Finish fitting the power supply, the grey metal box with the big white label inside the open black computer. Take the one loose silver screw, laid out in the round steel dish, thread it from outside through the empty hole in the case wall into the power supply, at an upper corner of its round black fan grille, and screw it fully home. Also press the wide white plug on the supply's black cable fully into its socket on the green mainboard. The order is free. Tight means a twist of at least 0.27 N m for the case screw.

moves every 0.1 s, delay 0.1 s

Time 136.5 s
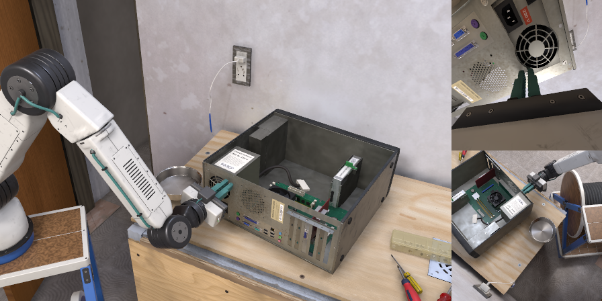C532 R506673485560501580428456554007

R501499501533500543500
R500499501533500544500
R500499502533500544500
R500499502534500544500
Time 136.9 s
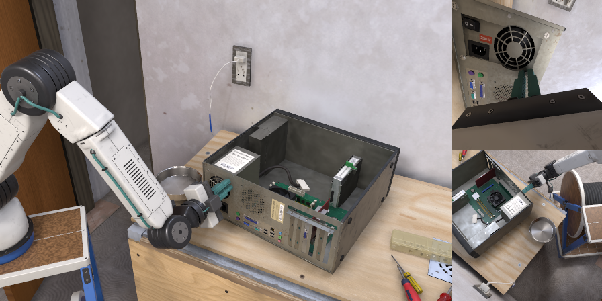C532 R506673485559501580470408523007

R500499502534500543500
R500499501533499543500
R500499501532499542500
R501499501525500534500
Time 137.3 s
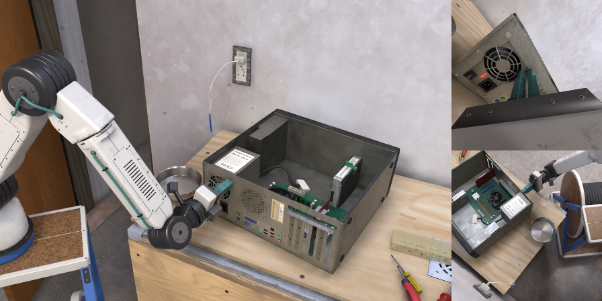C532 R506673485559500581534409475007

R501499501517500523500
R500499501509500511500
hold
R499499500501500500500
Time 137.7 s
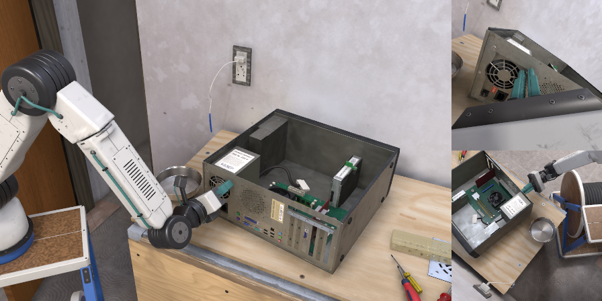C532 R506673485560500580558430457007

R499499499
R499499499
hold
hold
R499499500
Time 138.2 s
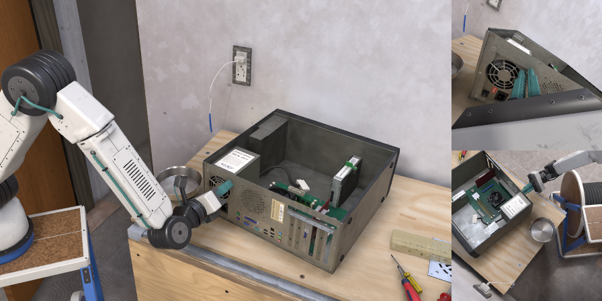C532 R506673485560500580558431457007

R499499501500499500510
R500499501500499500508
hold
R500500500
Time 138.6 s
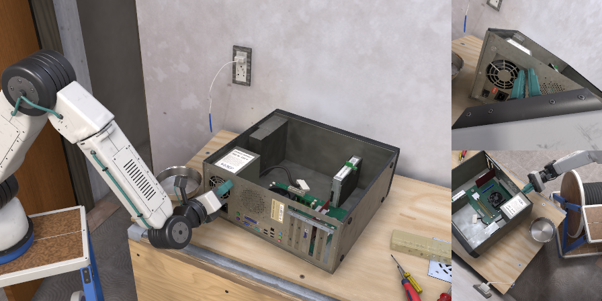C532 R506673485559500581558431458017

R499500500499500498500
R500500500493500490500
R501500500485500480500
R501500500477500469500
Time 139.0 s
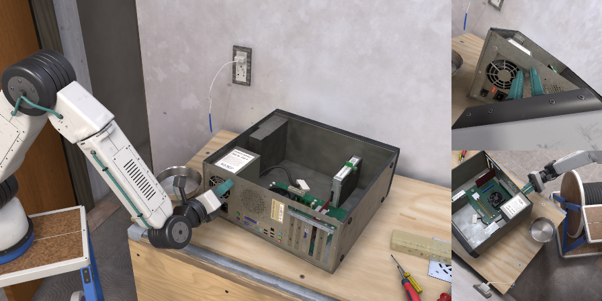C532 R506673485559500581550422463015

R500500500471500461500
R500500500469500458500
R499500500469500458500
R499500500469500458500
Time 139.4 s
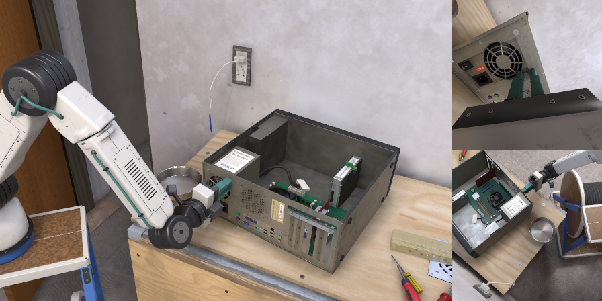C532 R506673485559500581504400497015

R500500500469501457500
R500500500469500457500
R500500500468500458500
R500500500468500458500
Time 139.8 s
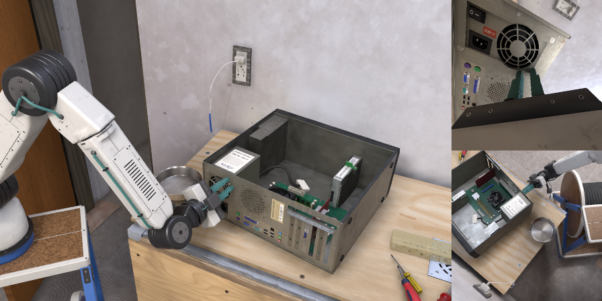C532 R506673485559500581444427540015

R500500500469500458500
R500500500469500457500
R500500500469500457500
R500500500468500458500
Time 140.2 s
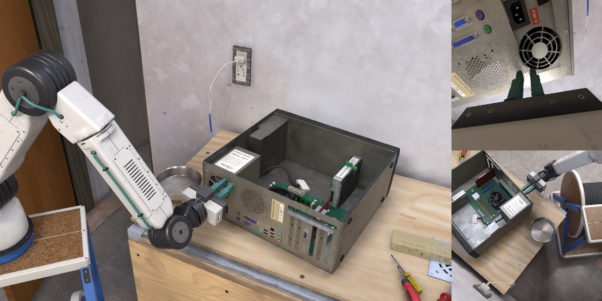C532 R506673485559500581419499559015

R500499500468500458500
R500499500469500458500
R500500500469500457500
R500500500468500457500
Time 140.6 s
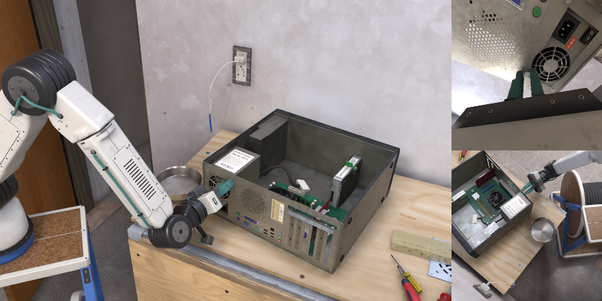C532 R506673485559500581444571541015

R500500500468500458500
R500500500469500458500
R500500500469500458500
R500500499468500458500
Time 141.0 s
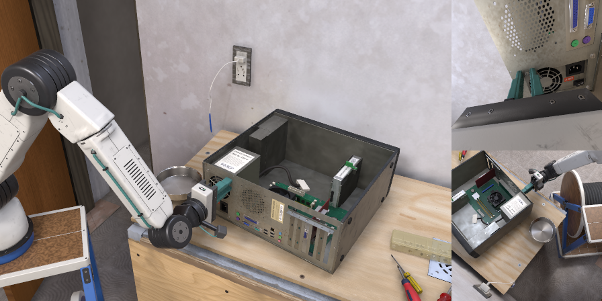C532 R506673485559500581503600498015

R500500500468500457500
R500500500469500458500
R500500500470500460500
R500499500476500467500
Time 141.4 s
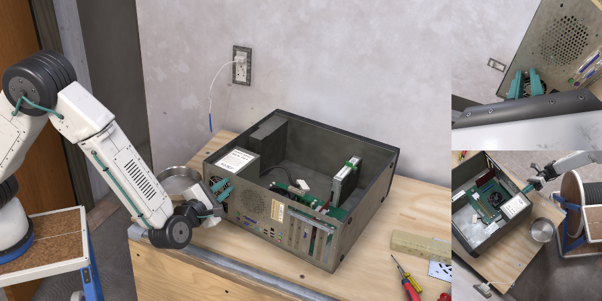C532 R506673485559500581560567456015

R500499500483500477500
R500500500491500489500
R500500500497500497500
hold
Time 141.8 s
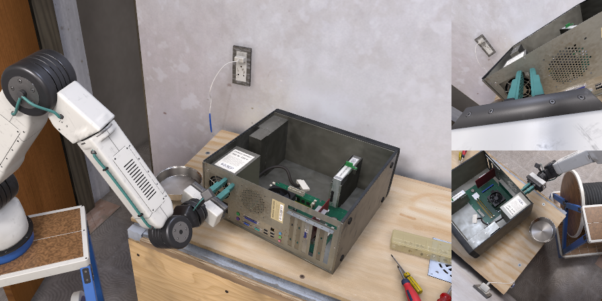C532 R506673485559500581577528443015

hold
R499500500500500500485
hold
hold
hold
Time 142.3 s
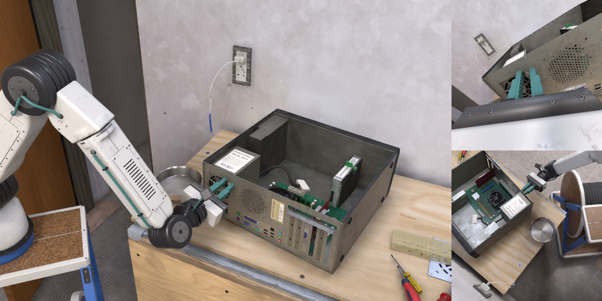C532 R506673485559500581578527443015

hold
hold
R500500500504500505500
R500500500511500515500
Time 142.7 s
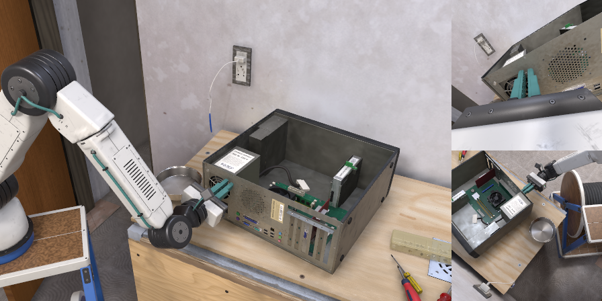C532 R506673485559500581577527443007

R500500500519500526500
R500500500526500535500
R500500500531500540500
R500499500532500542500
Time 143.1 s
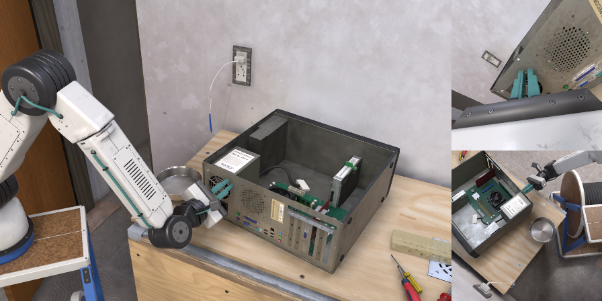C532 R506673485559500581560567456007

R500499501531500542500
R500499501531500542500
R500499501532500542500
R500499501532500542500
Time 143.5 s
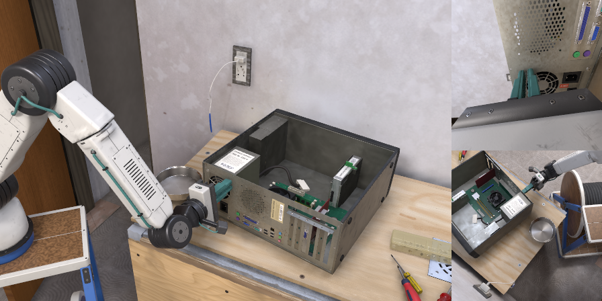C532 R506673485559501580503600497007

R500499500532500542500
R500499500532500542500
R500499500532500542500
R500499500532500542500
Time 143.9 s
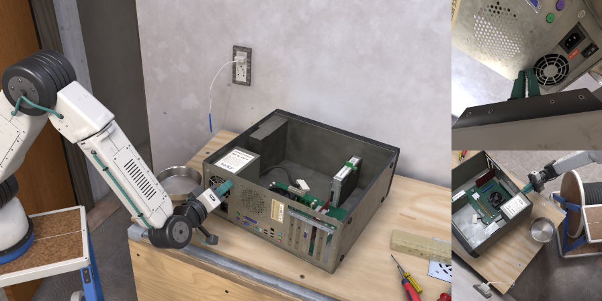C532 R506673485559500581438565545007

R500499500532500543500
R500499500532500543500
R500499500532500542500
R500499500532500542500
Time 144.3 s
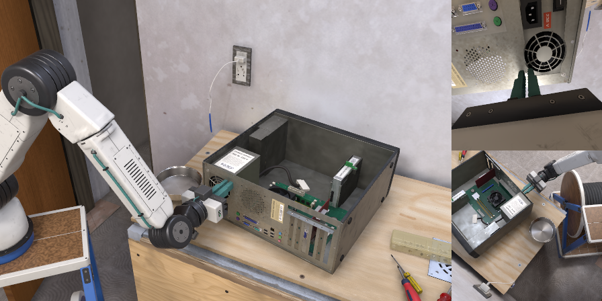C532 R506673485559501581420489559007

R500499500532500542500
R500499500531501542500
R500499500532501542500
R500499500532500542500
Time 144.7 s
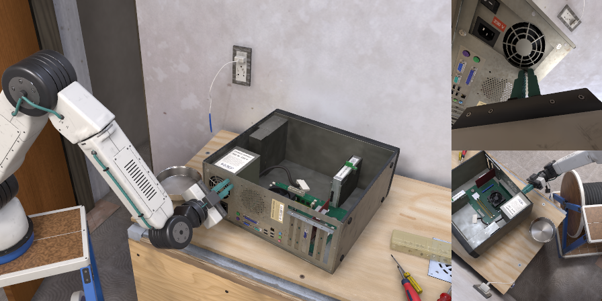C532 R506673485559500581444428541007

R500499500532499542500
R500499500532500543500
R500499500532500543500
R500499500532500542500
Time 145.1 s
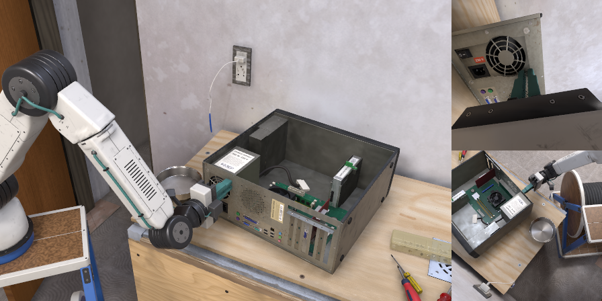C532 R506673485559500581504400497007

R500499500527500537500
R500499500520500528500
R500499500513500516500
R500499500506500507500
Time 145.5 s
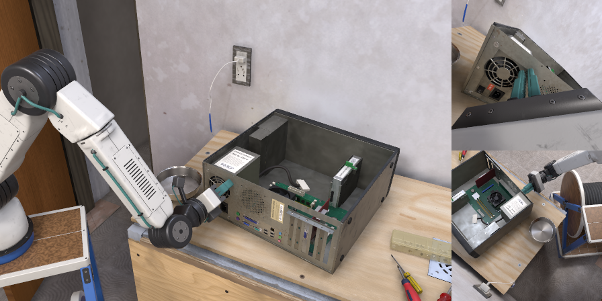C532 R506673485559501581556427460007

hold
hold
R500499500500500499510
R500499500500500499508
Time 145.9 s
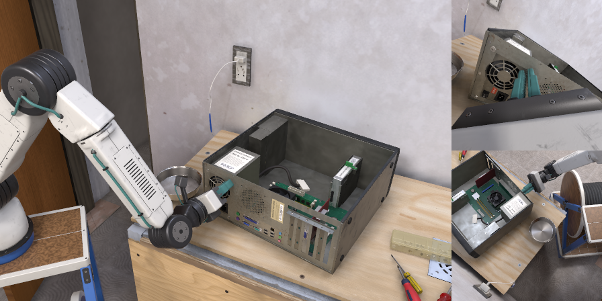C532 R506673485559501581558431458007

hold
hold
R500501500499500499500
R500501500493500490500
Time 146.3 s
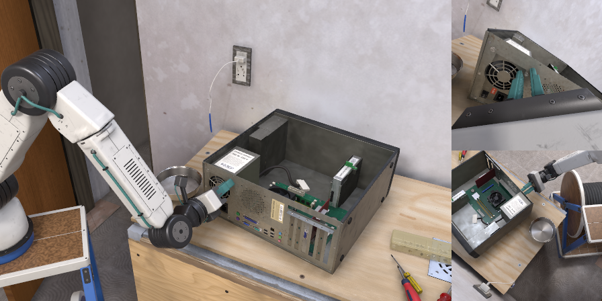C532 R506673485559500581557430458015

R499500500486500480500
R499500500477500470500
R500500500471500462500
R500500500469500458500
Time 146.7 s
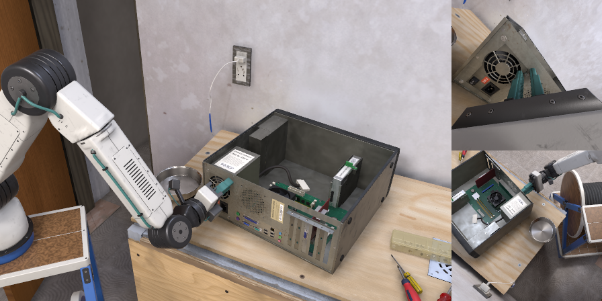C532 R506673485559500581528406480015

R500500500469500457500
R500500500469500458500
R500500500468500458500
R500499500468500457500
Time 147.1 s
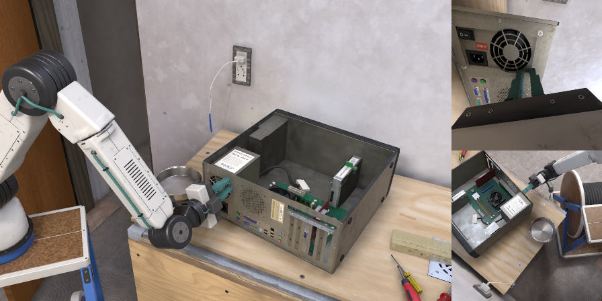C532 R506673485559500581465410526015

R500500500468500457500
R500500500469500458500
R500500500469500458500
R500500499469500458500
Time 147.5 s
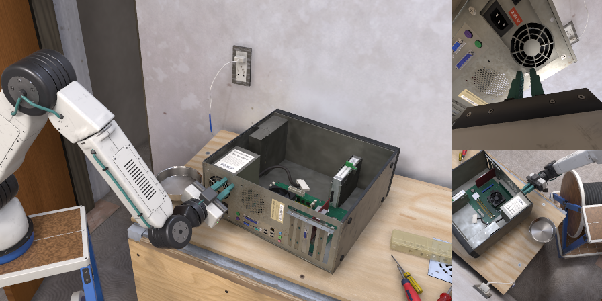C532 R506673485559500581423470556015

R500500499468500458500
R500500500468500457500
R500500501469500457500
R500500500469500458500
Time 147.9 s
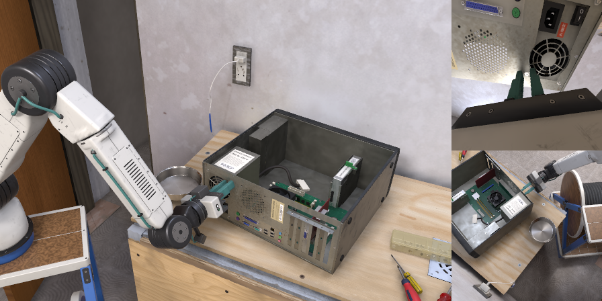C532 R506673485559500580429548552015

R499499500468500458500
R500499500468500458500
R500500500468500458500
R500500500468500457500
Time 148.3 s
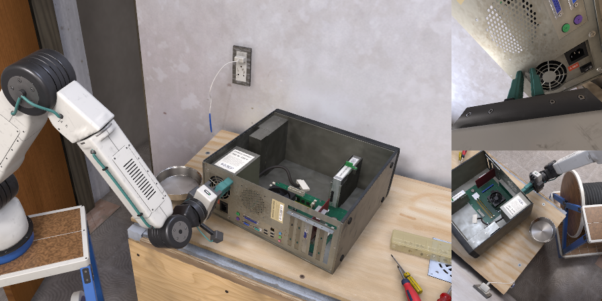C532 R506673485559500580478596516015

R500500500469500457500
R500500500469500458500
R500500500468500458500
R500500500468500458500
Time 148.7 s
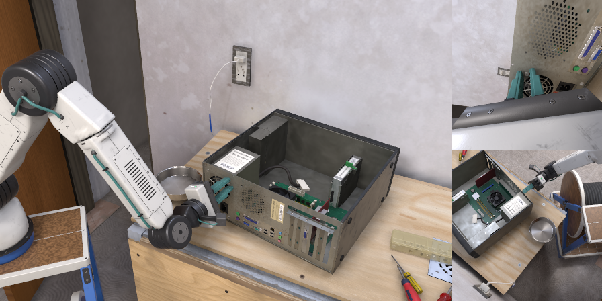C532 R506673485559500580548580465015

R500500500470500459500
R500500500476500467500
R500500499483500478485
R500499500491500489500
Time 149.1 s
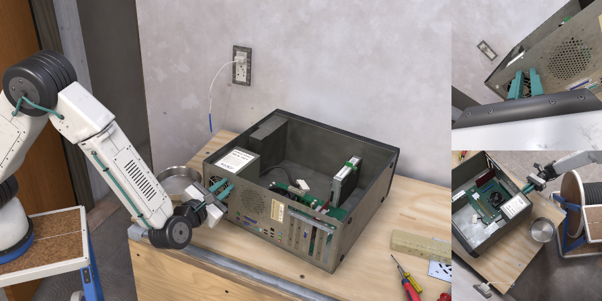C532 R506673485559500581576535445015

hold
R500500500
R500500500500500500500
hold
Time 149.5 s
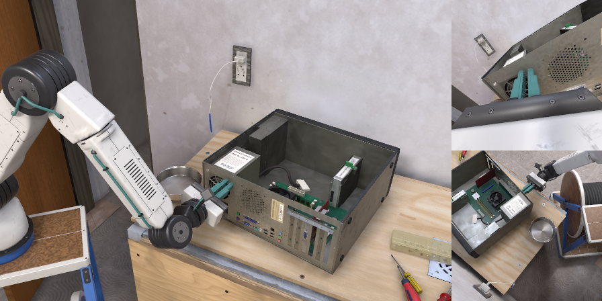C532 R506673485559500581578528443007

R500500500501500502500
R500500500507500510500
R500500500515500520500
R499500500523500530500
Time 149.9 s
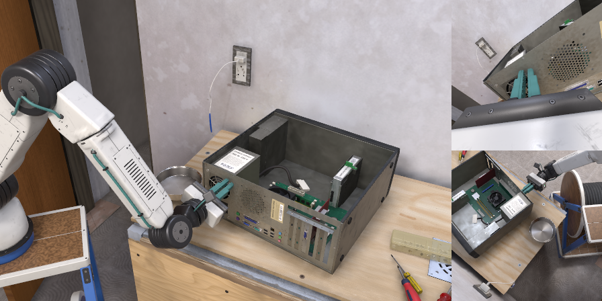C532 R506673485559500581572546447007

R499500500529500538500
R499500500531500542500
R499500500531500542500
R499500500532500542500
